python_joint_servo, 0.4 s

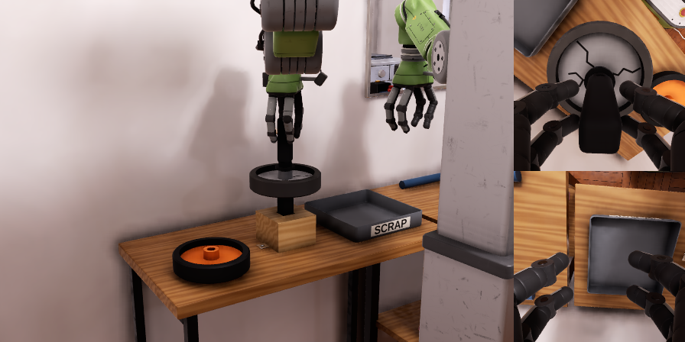R joints 33 -4 57 57 125 141 3, 456 -438 980, 0 0 -100, 0 100 0, 53, tips 18 -35 146, 18 34 146, -18 34 146, -18 -34 146. L joints -36 41 10 53 133 130 115, 545 -135 984, 0 0 -100, -60 80 0, 36, tips 19 25 147, 18 -27 147, -18 -26 147, -18 27 146. Torso joints 819. Base. Camera -495 673 1274, 79 -55 -27, -58 -82 -2
right.servo_j([0.569, -0.071, 0.994, 0.990, 2.184, 2.465, 0.044])
right.gripper.move(0.053)
right.move_thumb(0.018, -0.035, 0.146)
right.move_index(0.018, 0.034, 0.146)
right.move_middle(-0.018, 0.034, 0.146)
right.move_ring(-0.018, -0.034, 0.146)
left.servo_j([-0.621, 0.717, 0.167, 0.924, 2.322, 2.268, 2.014])
left.gripper.move(0.036)
left.move_thumb(0.019, 0.025, 0.147)
left.move_index(0.018, -0.027, 0.147)
left.move_middle(-0.018, -0.026, 0.147)
left.move_ring(-0.018, 0.027, 0.146)
torso.move(0.819)
base.move(0.000, 0.000, 0.000)

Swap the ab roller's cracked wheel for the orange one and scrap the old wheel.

right.move_index(0.018, 0.035, 0.146)
right.move_middle(-0.018, 0.035, 0.146)
right.move_ring(-0.018, -0.035, 0.146)
left.servo_j([-0.620, 0.683, 0.252, 0.860, 2.334, 2.249, 1.159])
left.move_thumb(0.019, 0.026, 0.147)
left.move_index(0.018, -0.025, 0.146)
left.move_ring(-0.018, 0.026, 0.146)
